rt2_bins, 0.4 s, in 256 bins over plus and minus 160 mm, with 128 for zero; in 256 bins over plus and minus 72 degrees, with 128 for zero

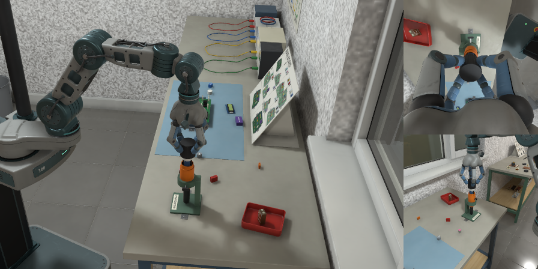R 633 157 250, 0 0 -100, -92 40 0, 42, tips 0 -31 156, 30 0 156, 0 30 156, -31 0 156. Camera 1153 -872 1059, -35 76 -56, 90 44 4

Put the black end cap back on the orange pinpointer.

0 127 128 122 128 128 128 212 128 127 128 128 128 127 128 128 128 128 128 128
